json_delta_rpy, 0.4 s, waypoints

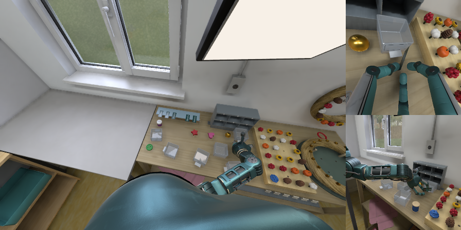R 251 -551 35, 24 -68 -70, -93 -36 3, 20, tips 0 -19 153, 16 9 152, -16 9 152. Base. Camera 101 -26 765, 59 -21 -78, -33 -94 0

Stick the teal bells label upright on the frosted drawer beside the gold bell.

{"arm": {"position": {"x": 5.0, "y": -0.1, "z": -0.5}, "rotation": {"roll": -0.5, "pitch": 0.2, "yaw": 0.8}, "thumb": {"thumb_x": 0.0, "thumb_y": -1.0, "thumb_z": 0.0}, "index": {"index_x": 0.1, "index_y": 0.0, "index_z": 0.0}, "middle": {"middle_x": -0.1, "middle_y": 0.0, "middle_z": -0.5}}, "base": {"forward": -0.2, "left": 0.0, "turn_left": 0.0}}
